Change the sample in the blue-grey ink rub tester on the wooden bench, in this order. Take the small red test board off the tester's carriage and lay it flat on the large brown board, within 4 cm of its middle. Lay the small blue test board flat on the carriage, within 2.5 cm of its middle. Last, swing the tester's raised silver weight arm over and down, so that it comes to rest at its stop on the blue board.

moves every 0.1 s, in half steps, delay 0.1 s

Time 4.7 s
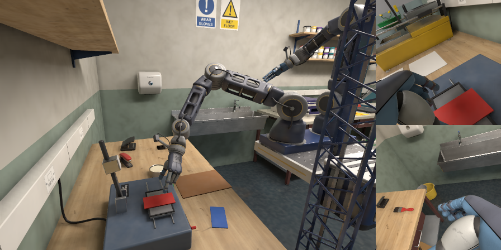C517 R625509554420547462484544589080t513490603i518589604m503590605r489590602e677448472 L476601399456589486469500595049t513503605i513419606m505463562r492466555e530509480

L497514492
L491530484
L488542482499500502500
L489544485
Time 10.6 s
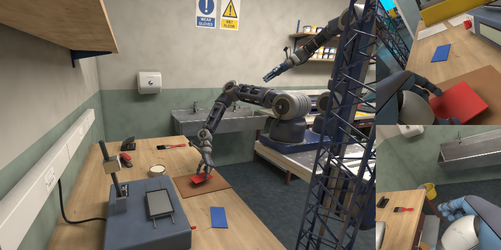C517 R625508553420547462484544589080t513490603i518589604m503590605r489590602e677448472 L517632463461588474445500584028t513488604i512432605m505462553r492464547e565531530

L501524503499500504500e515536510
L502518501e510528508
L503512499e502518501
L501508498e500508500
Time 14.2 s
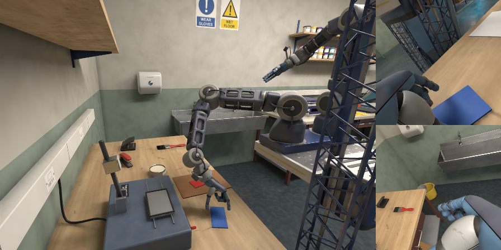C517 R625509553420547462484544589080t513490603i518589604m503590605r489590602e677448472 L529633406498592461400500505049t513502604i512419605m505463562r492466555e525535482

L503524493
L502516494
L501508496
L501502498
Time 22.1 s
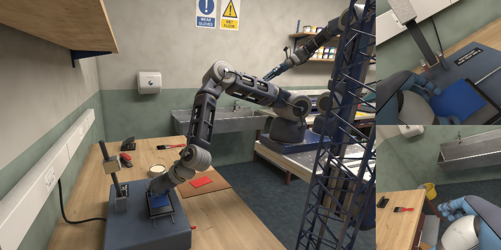C517 R625508553420547462484544589080t513490603i518589604m503590605r489590602e677448472 L473610396487591539595500531027t513485604i513429605m505462553r492464547e527510433

L502516501
L500510500
L501504498
hold
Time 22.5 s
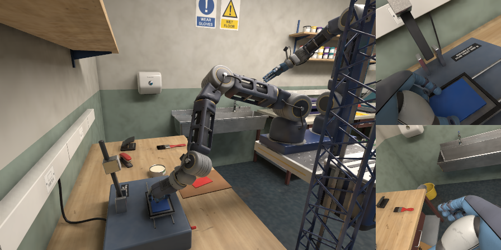C517 R625508553420547462484544589080t513490603i518589604m503590605r489590602e677448472 L473614396487591540595500531027t513485604i513429605m505462553r492464547e526513432

hold
Lt501490498i501511499
Lt500498500i500505500m500501504r500501503
L503496499t500507500i500499500m500500506r500502507
L501490498t500510500i500497500m500501508r500501506
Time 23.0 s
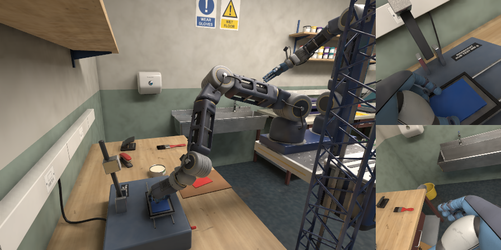C517 R625509553420547462484544589080t513490603i518589604m503590605r489590602e677448472 L473614396487591540595500531027t513486604i513430605m505463555r492465549e526513432

L501472498t500510500i500495500m500501506r500500505
L498452499501500503500t500505500i500497500r500500503
L492430499500500506500
L486414499500500511500
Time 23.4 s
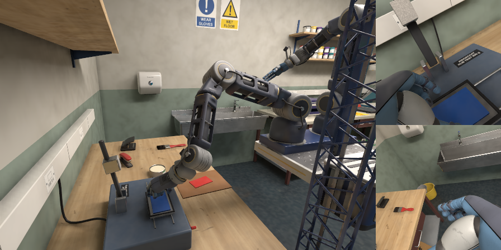C517 R625508553420547462484544589080t513490603i518589604m503590605r489590602e677448472 L473609396486591540595501531038t513495605i513426606m505464562r492466555e527509433

L479402498499500514500e522444515
L477398497499500514500e523446518
L479398498499502514500e525448512
L477398497498502516500e527450509
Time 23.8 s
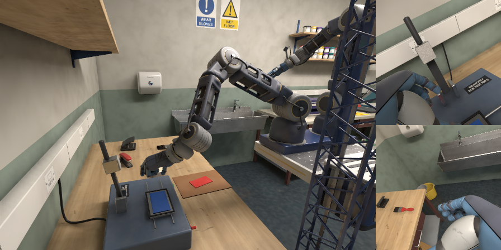C517 R625509553420547462484544589080t513490603i518589604m503590605r489590602e677448472 L468586396477589539594512531038t512495605i513426606m505464562r492466556e532497436

L472400495500500517500e525456508
L465402495500500517500
L454410490498502516500
L441420487498502516500
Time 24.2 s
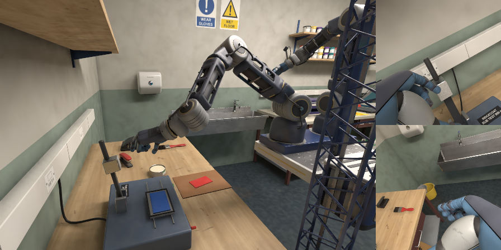C517 R625508553420547462484544589080t513490603i518589604m503590605r489590602e677448472 L460564395466586538593524530038t512495605i513426606m505464562r492466556e538487438

L425438483500500517500
L415456481500500517500
L411474480499500514500
L414490479499500513500
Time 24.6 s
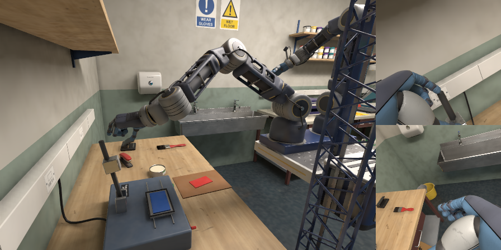C517 R625509553420547462484544589080t513490603i518589604m503590605r489590602e677448472 L443552392456582537589535528038t512495605i513426606m505464562r492466556e536490435

L431500483500500511500
L451502487500500506500
L475500492
L494500498499500502500
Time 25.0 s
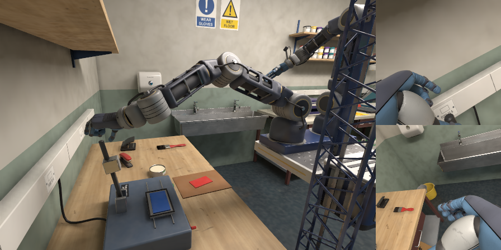C517 R625508553420547462484544589080t513490603i518589604m503590605r489590602e677448472 L429552389452579537587540528038t512495605i513426606m505464562r492466556e531502428

hold
hold
L505510498t500495500i500504500
L507520499
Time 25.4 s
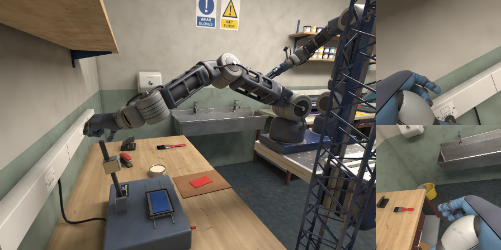C517 R625509553420547462484544589080t513490603i518589604m503590605r489590602e677448472 L428552389451579537587541528037t512495605i513426606m505464562r492466556e531503428

L506528500t500495500i500504500
L508530501t500496500i500504500
L508526501t500496500i500504500
L506518500t500496500i500504500
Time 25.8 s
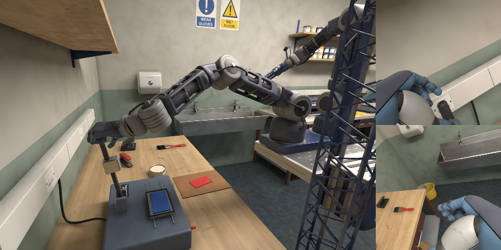C517 R625509553420547462484544589080t513490603i518589604m503590605r489590602e677448472 L430559389451579537587540528029t513489605i513432606m505464562r492466556e530504428

L504512500t500496500i500505500
L503506497t500496500i500505500
L503502497t500496500i500505500
Lt500496500i500506500
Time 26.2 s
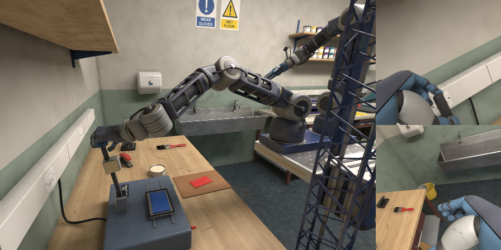C517 R625508553420547462484544589080t513490603i518589604m503590605r489590602e677448472 L430561389451579537587540528022t513485605i513436606m505464562r492466556e530505428

Lt500496500i500506500
Lt500496500i500506500
Lt500495500i500506500
Lt500501500i500506500
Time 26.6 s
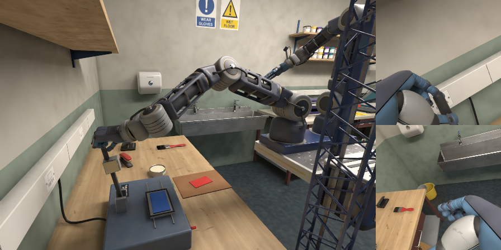C517 R625509553420547462484544589080t513490603i518589604m503590605r489590602e677448472 L430561389451579537587540528015t513481605i513444606m505464562r492466556e530505428

Lt500501500i500506500
Li500506500
Lt500496499i500503499
Lt500491498i501507497m500500499r500500499
L504498500t500488498i501508497m500500497r500500497
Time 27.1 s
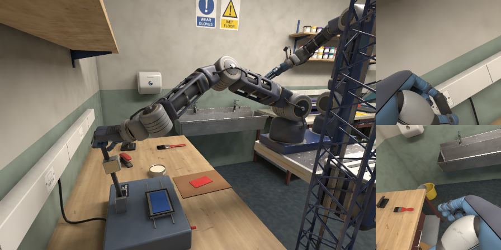C517 R625508553420547462484544589080t513490603i518589604m503590605r489590602e677448472 L430561389451579537587540528013t513482605i513449606m505464562r492466556e530505428

L514496503499500502500t500493499i501504499
L529494507498500506500t500493499m500500497
L549492513498500510500t500493498i501505498m500500497r500500498e511460526
L565496520497500514500t500492498i501507497r500500498
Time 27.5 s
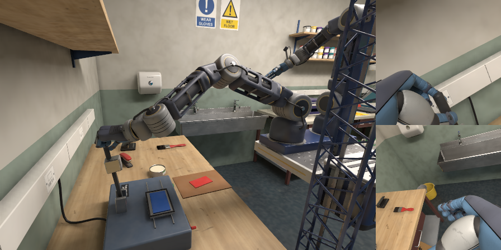C517 R625509553420547462484544589080t513490603i518589604m503590605r489590602e677448472 L432561390451579537587541528009t513479604i513451605m505464560r492466553e531502429

L579502523494500515500t500492498i501508497m500500497r500500498
L588510527493500517500t499497499i500503499r500500498
L592522528494500519500
L595532527494500519500t500495499i501503499m500499499r500499498
